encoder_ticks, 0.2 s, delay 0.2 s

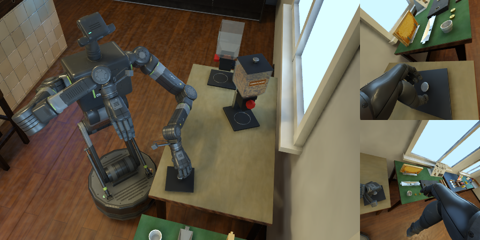R joints 115 28 -73 104 -98 103 -107, 429 -70 1297, 0 0 -100, 100 0 0, 96, tips 15 -12 123, 21 106 124, 4 106 125, -13 107 122, -28 104 102. L joints 45 32 -56 99 27 -74 46, 521 134 895, -1 2 -100, -99 12 1, 42, tips 15 -18 125, 21 -75 125, 4 -75 125, -12 -76 122, -27 -78 110. Torso joints 366. Base. Camera 1162 -332 2193, -53 39 -75, 57 82 2
3360,2370,1212,3230,937,3221,832,96,15,-12,123,21,106,124,4,106,125,-13,107,122,-28,104,102,2561,2416,1406,3172,2358,1205,2577,42,15,-18,125,21,-75,125,4,-75,125,-12,-76,122,-27,-78,110,366,0,0,2048

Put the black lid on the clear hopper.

3360,2370,1212,3230,937,3221,832,96,15,-12,123,21,106,124,4,106,125,-13,107,122,-28,104,102,2563,2406,1404,3149,2366,1232,2558,42,15,-18,125,21,-75,125,4,-75,125,-12,-76,121,-27,-78,110,366,0,0,2048
